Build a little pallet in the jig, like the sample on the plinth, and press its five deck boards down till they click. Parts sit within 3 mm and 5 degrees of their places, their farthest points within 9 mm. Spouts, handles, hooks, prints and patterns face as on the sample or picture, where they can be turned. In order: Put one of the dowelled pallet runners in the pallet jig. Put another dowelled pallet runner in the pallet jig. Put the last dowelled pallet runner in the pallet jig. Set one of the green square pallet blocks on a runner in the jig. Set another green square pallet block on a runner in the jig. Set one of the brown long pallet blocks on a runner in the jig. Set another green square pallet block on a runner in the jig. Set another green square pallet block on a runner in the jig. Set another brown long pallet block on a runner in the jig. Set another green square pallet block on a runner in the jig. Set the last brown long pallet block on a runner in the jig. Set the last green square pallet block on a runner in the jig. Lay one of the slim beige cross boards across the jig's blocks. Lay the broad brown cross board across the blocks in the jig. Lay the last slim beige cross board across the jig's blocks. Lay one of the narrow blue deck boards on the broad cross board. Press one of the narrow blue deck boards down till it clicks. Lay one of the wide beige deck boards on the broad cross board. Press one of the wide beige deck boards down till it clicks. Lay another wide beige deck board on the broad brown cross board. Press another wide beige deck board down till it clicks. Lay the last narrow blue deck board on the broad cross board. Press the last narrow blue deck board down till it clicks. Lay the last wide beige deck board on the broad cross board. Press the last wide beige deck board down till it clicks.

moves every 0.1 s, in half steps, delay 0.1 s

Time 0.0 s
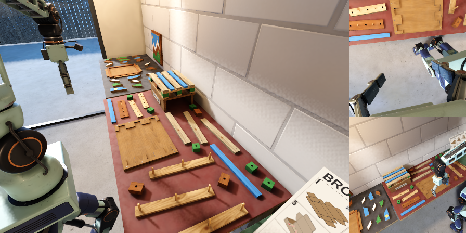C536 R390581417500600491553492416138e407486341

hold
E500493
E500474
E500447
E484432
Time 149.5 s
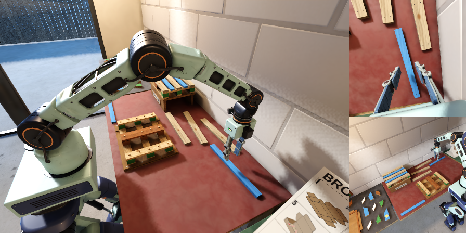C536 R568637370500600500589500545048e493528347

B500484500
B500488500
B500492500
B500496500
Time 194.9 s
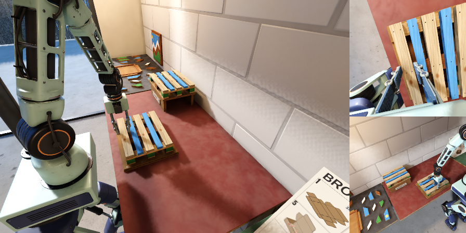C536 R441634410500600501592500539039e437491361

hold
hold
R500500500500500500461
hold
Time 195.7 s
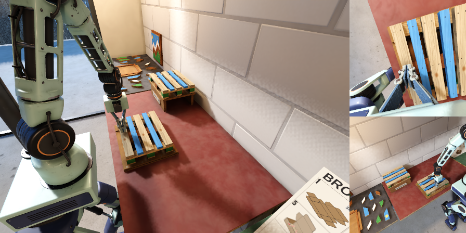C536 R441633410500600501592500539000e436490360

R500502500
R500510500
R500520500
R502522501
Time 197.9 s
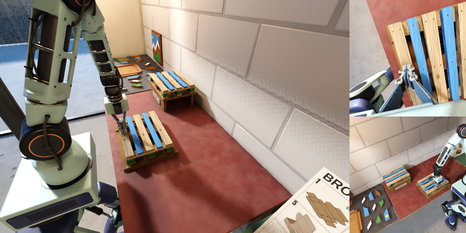C536 R441636410500600501592500539000e450494360

Re553520488
Re556524487
R502488501500500500540e542516479
R502466501500500500540e513498466
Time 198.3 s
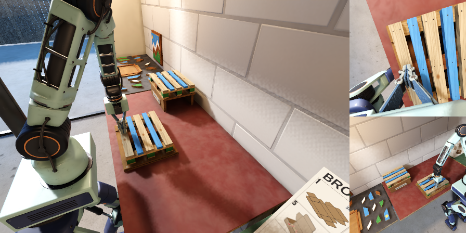C536 R441636410500600501592499539000e460498357

R499440497500500500540e486478448
R498418495500500500540e469468432
R497406488500500500540e461468420
R495404481499500502540e465476415
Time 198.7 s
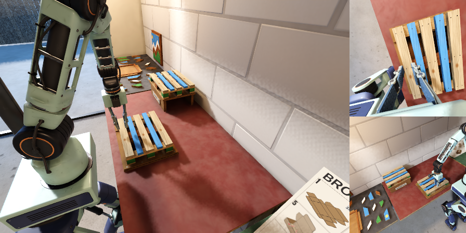C536 R441624410501600501592499539033e459494347

R494416478499500502540e483490425
R496436483499500502540
R497458488499500502540
R498482495498500499540
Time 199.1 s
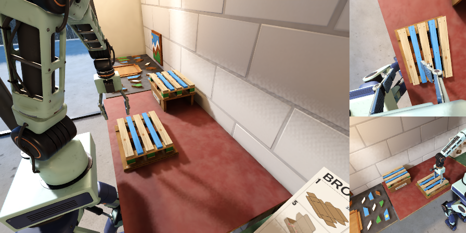C536 R440606406500600502592499539090e454491330

R498496499498500499533
hold
hold
hold
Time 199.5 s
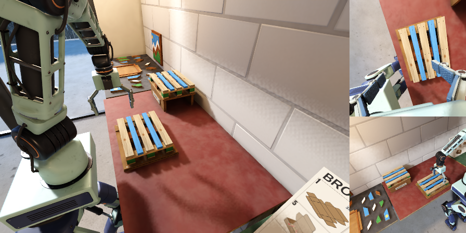C536 R439603405500600501592499539137e455492329

hold
hold
hold
hold
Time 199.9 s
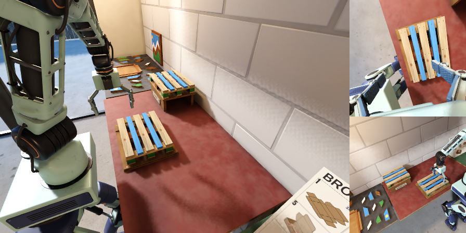C536 R439603405500600501592499539137e455492329

hold
hold
hold
hold
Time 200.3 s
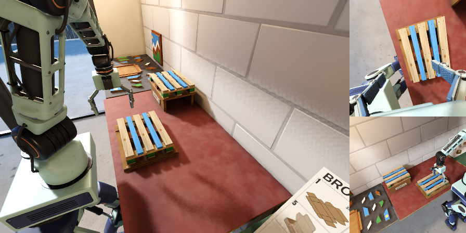C536 R439603405500600501592499539137e455492329

done
